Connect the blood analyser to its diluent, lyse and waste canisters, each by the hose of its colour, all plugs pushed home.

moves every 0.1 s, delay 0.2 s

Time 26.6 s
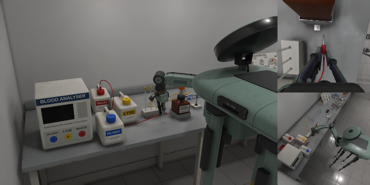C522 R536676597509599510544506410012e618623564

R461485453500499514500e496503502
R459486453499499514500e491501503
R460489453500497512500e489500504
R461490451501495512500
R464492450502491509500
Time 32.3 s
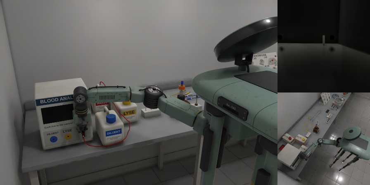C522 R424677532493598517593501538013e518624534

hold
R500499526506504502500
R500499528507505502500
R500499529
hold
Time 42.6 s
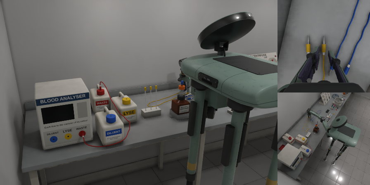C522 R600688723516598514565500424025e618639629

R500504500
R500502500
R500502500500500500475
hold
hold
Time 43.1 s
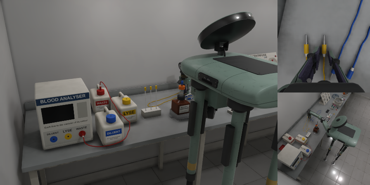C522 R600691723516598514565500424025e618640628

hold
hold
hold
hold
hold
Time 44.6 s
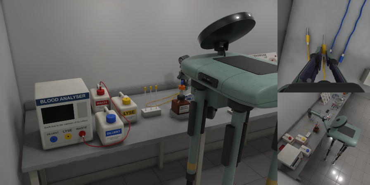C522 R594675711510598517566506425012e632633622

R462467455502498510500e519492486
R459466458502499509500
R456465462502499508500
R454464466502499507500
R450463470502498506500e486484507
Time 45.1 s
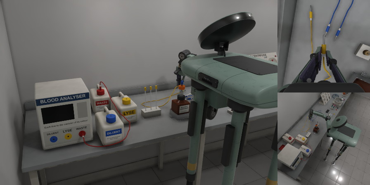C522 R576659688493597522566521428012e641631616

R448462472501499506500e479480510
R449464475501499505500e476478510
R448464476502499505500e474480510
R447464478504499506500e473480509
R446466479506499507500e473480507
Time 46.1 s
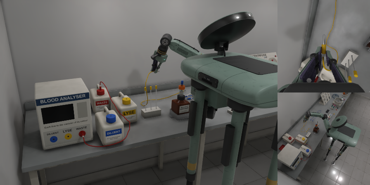C522 R523623663472590534561544435012e615612624

R439477481507499509500e463488503
R440483479506498509500e456501508
R441487475504498508500
R444489466503497507500
R451488458502497507500e458501500
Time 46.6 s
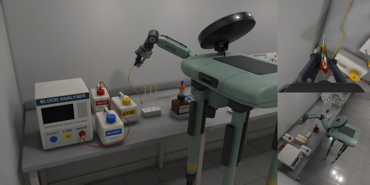C522 R493611653459580543555560442012e594607626

R460486449502496507500e463502499
R468485443502496507500e471496496
R476484440503495506500
R480483438503493505500e472497494
R483485438503491503500e469498493
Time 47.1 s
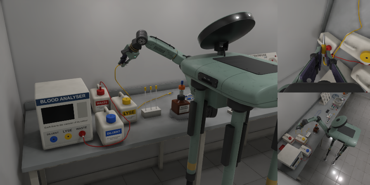C522 R471605628448573544551568447012e577605624

R484485436503490502500e471493490
R485486435503489501500e474486486
R486488434502488500500e474485484
R485491435501487499500e468491483
R484493435500487499500e460500483
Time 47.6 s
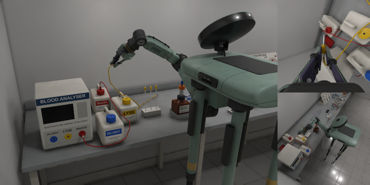C522 R463597596438568538555573460012e563600618

R483497435500487499500
R482501435500487498500
R482505436500486497500
R480509436499486496500
R479515439499487495500e457511472
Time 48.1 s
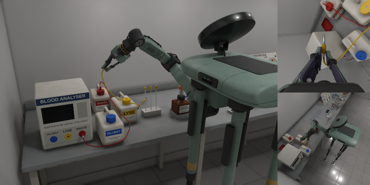C522 R455595562433570524565571475012e543598607

R478522440499487492500
R477529445500488488500
R478534451502490484500
R477540456504491482500
R478545463505493482500
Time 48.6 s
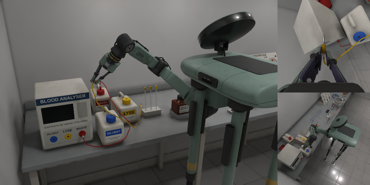C522 R444606532441580510579560490012e522602589

R478551469506494484500e473514460
R477555473506494488500e477518466
R477558478506492492500e480523474
R477561481504491494500e482528481
R477562486502490496500e485530488
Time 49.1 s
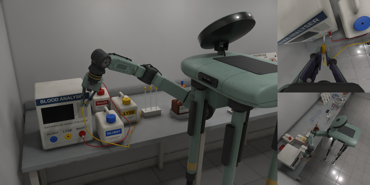C522 R432630515464592513593536506012e509610569

R477562489501489497500e488532493
R477562493501488497500e490532494
R477560497501487498500e491532496
R478553502502488498500e494528496
R480541508502490500500e495521498
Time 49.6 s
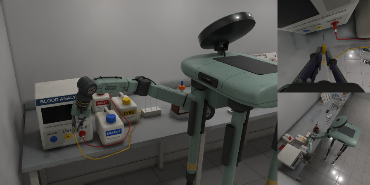C522 R421662509469595511593527525012e502626563

R484525514501494500500
R489510516
R495502512
R498500505
hold
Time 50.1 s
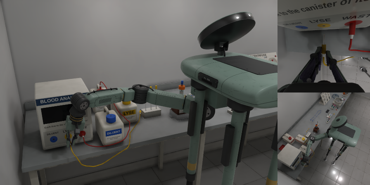C522 R413677514469595509590525536012e501632564

hold
hold
hold
R499500503501499500500
R497500505
R496500508501499500500
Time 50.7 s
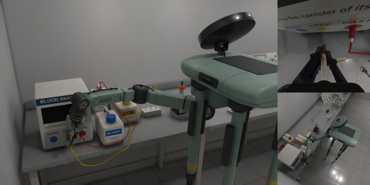C522 R412677514469595509589526537012e501632564

R497500508
R498500507
R498500506
R498500505
R497500505
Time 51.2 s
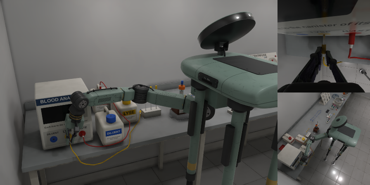C522 R411677518469595510589525538012e502632565

R498499504
hold
hold
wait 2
R499500505
R497500509501501501500
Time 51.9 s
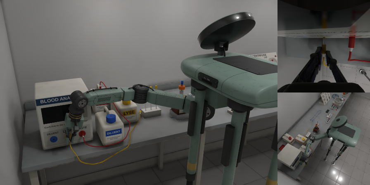C522 R410677520469595510589525538012e502632565

R496500512
R495500515
R494500518
R495501518502502500500e501496503
R493501522503503501500
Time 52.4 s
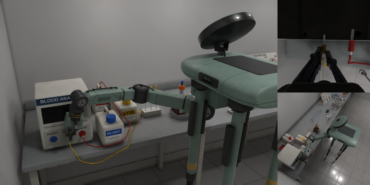C522 R409677522469595509589525538012e502633567

R493501524503504501500
R492500527503505502500
R492501528
R494501525504504501500
R493501528
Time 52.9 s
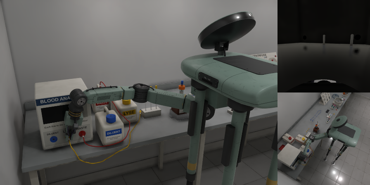C522 R408677525469595509589526537012e502632568

hold
hold
R495501519504504502500
R497500511503502501500
R499500505502501501500
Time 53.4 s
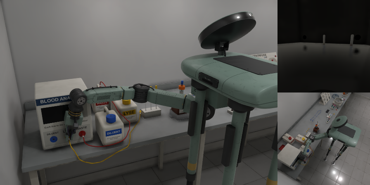C522 R408677525469595508589526538012e502633568

R500500500502500500500
R500500500
hold
hold
R500500501500500500515
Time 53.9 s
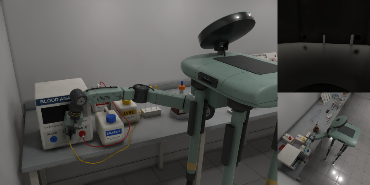C522 R408677525469595509589525538012e502633567

hold
hold
hold
hold
hold
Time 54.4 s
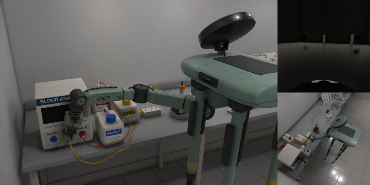C522 R408677525469595509589525538027e502633567

R503494497500500500503
R508484492e502489501
R512470486499500502507e505484505
R514457482497499506500e507481511
R514447482493498510511e510479519
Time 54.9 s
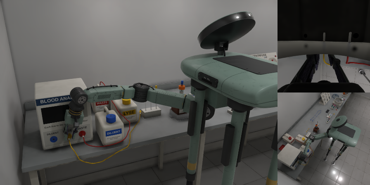C522 R411671522468594508589526538027e503629568

R512441485490497513500e513480525
R509437489489496514500e513480523
R507433493490497512500e513480517
R506433497492498507500e509477504
R507431500495499502500e506471491
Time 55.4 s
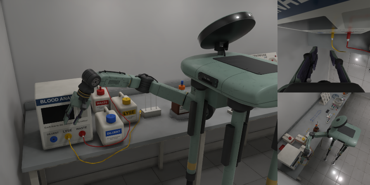C522 R416641515449586493579549537038e509619578

R507436501498500498500e504467480
R507441500500501498500e504467476
R506454500501501498500e504473476
R505471500501501497500
R502485500501500497500
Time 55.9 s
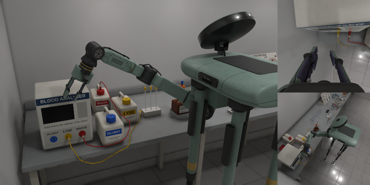C522 R420610515450586489579551535038e512604570

hold
R500499500
hold
hold
B500499500
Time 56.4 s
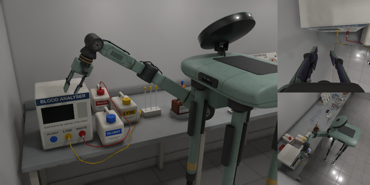C522 R421606515452587490580548535038e512601566

B501494500
B503487500
B505479500
B507472500
B508467501
B509463501
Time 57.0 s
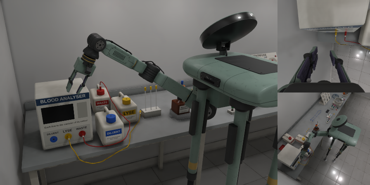C522 R426606518452587490580548535038e518601570

B510460501
B510458500
B510458500
B510459501
B510461501
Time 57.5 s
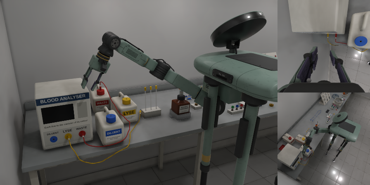C522 R442606530452587490580548535038e535601582

B509463501
B507468500
B506474500
B505481500
B503488500
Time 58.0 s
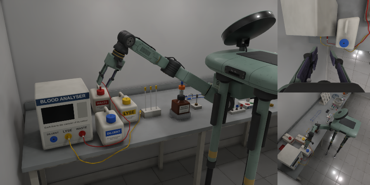C522 R458606541452587490580548535038e550601593

hold
hold
hold
hold
hold
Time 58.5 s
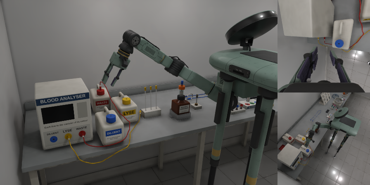C522 R461606543452587490580548535038e552601594

hold
hold
R500501502
R500504508500501499500
R501509520501502497500e503501511
R502516535501504494500e506500518
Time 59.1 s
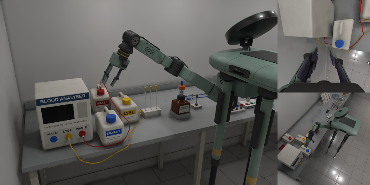C522 R462606544452587490580548535038e553602595

R504522550501505492500e510500527
R508528563500506490500e514502535
R514533574500508488500e518503541
R520536580499509487500e522503543
R527538584498510485500e527503544
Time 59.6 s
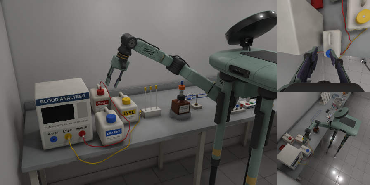C522 R465618571464593495589535527038e558602610

R535539585497511484500e532504544
R541537581495511484500e533503541
R545535575494511485500e535503538
R545531567493511487500e535503533
R545528558493511488500e533503528
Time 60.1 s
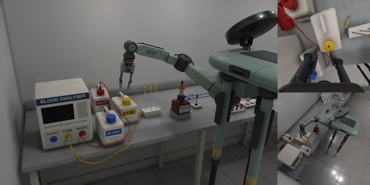C522 R482638612488599493599512508038e574604632

R541523548493509489500e529502521
R534517535495507492500e523501516
R524512523496505494500e517501510
R514506512
R505502505499501498500
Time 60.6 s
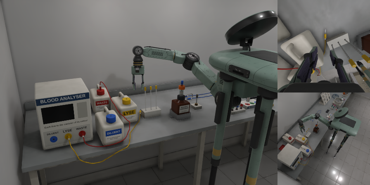C522 R501649635502599483600496493038e589605643

hold
hold
hold
R500502500500500500494
R500511500
R500522500500500500490
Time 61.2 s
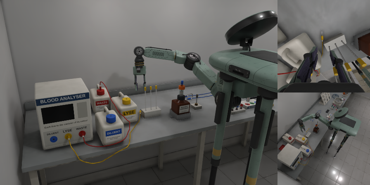C522 R503649636504598482599494492038e589605644

R499536500
R499545501501500501500e504516510
R500552501e504518510
R500552500e502520509
R500550500e500522508
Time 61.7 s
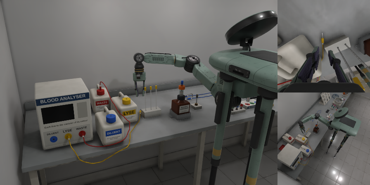C522 R502665636504598483600495492028e591613648

R500545500500500500496e500520507
R501536500e500516505
R500525500
R500515500
R500508500
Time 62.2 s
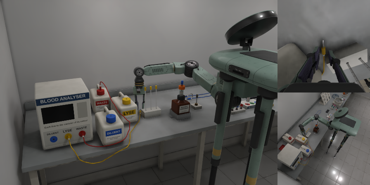C522 R503688636504598483600495492024e590622651

R500504500
hold
R500500500
R500500500500500500476
hold
hold
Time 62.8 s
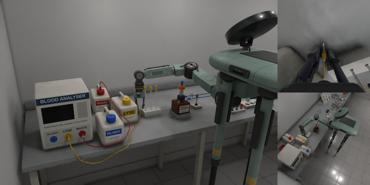C522 R503691636504598483600495492024e590623651

hold
hold
hold
hold
hold
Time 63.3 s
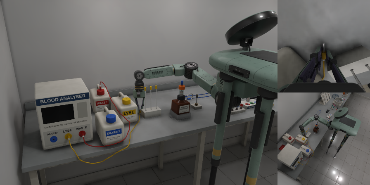C522 R503691636504598483600495492013e590623651

hold
hold
hold
hold
R500499505
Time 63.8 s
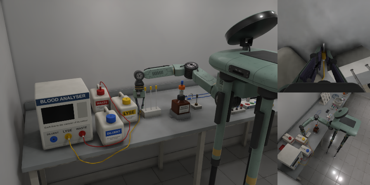C522 R503691636504598483600495492013e590623651

R500499510
R501499517
R501500523
R501500527
R501500527e499501500
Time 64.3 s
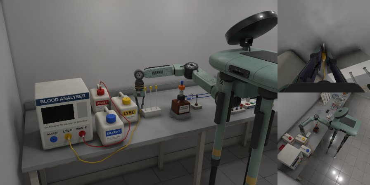C522 R503690642504598483600495492013e591624652

R501500526
R501500526
R501500526
R501500525
R501500520
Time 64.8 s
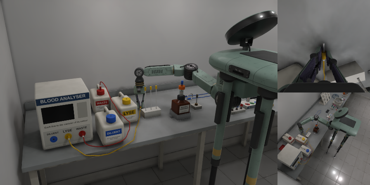C522 R503691656504598483600495492013e590626652

R501500514500500500515
R500500507
hold
hold
R500500500
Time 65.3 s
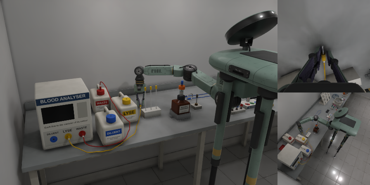C522 R503690663504598482600495492026e589628652

hold
hold
R500497499501500500500
R500493498503500500500
R500487494508499501503e505481499
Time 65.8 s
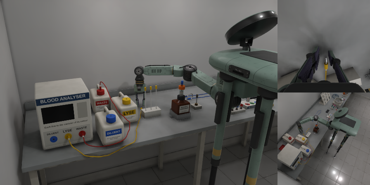C522 R503690662504598483600495492028e589628652

R500482490513498501500
R500479486517497501500
R500479486518497501500e507475495
R500480486517497501500e505483496
R501483489514497501500e503491498
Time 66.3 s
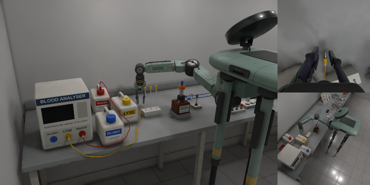C522 R503681657502600506600498495031e592616650

R500490493509498501500e501496499
hold
hold
hold
R500503493497504499500
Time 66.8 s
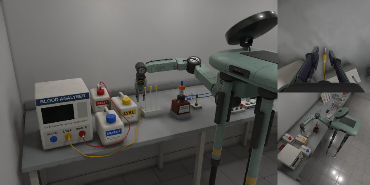C522 R504677654500598520600500497031e593613649

R501507486495508499500
R500513480493509499500
R500518478493509500500
R500521480495507500500
R501523485497505500500
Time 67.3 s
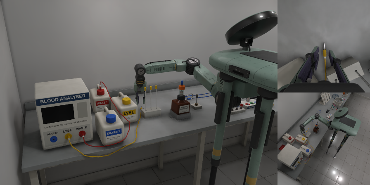C522 R504682647503599511599499486031e592617650

R500522492e497507501
R500518497499501500500e498506501
R500511499
R501506500
hold
